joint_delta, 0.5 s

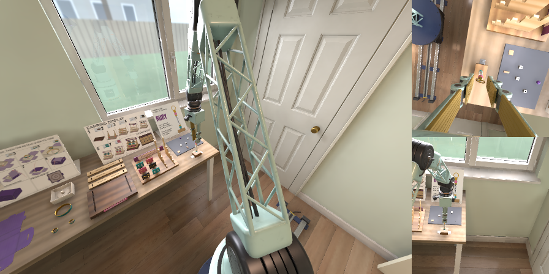R joints 23 39 105 0 37 -116, 726 -290 164, 0 0 -100, 100 6 0, 36. Torso joints 146. Base. Camera 48 156 790, 62 -50 -60, -62 -78 0

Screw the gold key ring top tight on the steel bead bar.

R500501497499505058479 B500500500
